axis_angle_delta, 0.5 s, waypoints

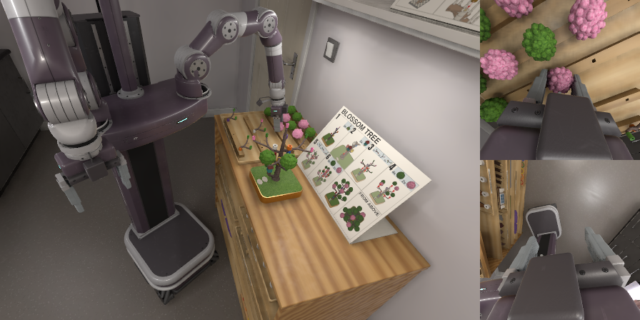R 323 -256 268, 0 0 -100, 0 -100 0, 94. L 203 589 43, 19 8 -98, 41 -91 0, 49. Base. Camera 788 -317 701, -52 56 -65, 70 71 6

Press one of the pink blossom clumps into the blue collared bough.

right position: 0.0 0.0 0.0
left position: 3.3 -2.7 6.3; rotation: -0.02 -0.05 -1.00 2.5; gripper: 3.9
